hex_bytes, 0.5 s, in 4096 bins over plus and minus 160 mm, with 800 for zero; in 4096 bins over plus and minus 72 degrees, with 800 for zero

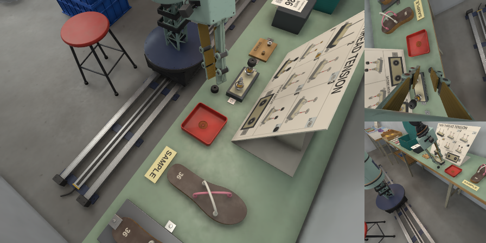R 65 531 442, 13 91 -38, -53 39 75, 40. Camera 1381, -6 89 46, 100 7 0

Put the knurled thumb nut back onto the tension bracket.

7E584E8DF6B27BE6E2C61
